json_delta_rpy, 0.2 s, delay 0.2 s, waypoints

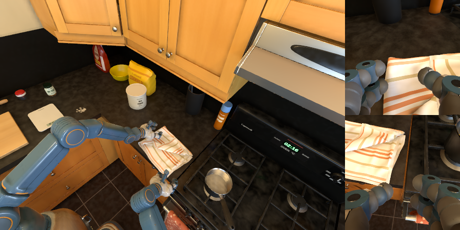R 553 -116 1047, 74 6 -67, 8 -100 0, 24, tips 0 -24 115, 15 23 118, -15 22 117. L 747 164 1013, 87 -14 -47, -16 -99 -1, 41, tips 0 32 116, 15 -31 117, -15 -32 117. Camera 296 -293 1870, 53 41 -74, 67 -74 8

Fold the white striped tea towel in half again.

{"right": {"position": {"x": 0.1, "y": 0.0, "z": -0.2}, "thumb": {"thumb_x": 0.0, "thumb_y": -0.9, "thumb_z": 0.5}, "index": {"index_x": 0.0, "index_y": -0.4, "index_z": 0.1}, "middle": {"middle_x": 0.0, "middle_y": 0.6, "middle_z": 0.0}}, "left": {"position": {"x": 20.7, "y": -22.6, "z": -4.1}, "rotation": {"roll": -3.3, "pitch": 2.2, "yaw": 2.2}, "grip": 0.27, "thumb": {"thumb_x": 0.0, "thumb_y": -4.5, "thumb_z": -1.0}, "index": {"index_x": 0.0, "index_y": 3.3, "index_z": -0.5}, "middle": {"middle_x": 0.0, "middle_y": 4.3, "middle_z": -0.5}}}
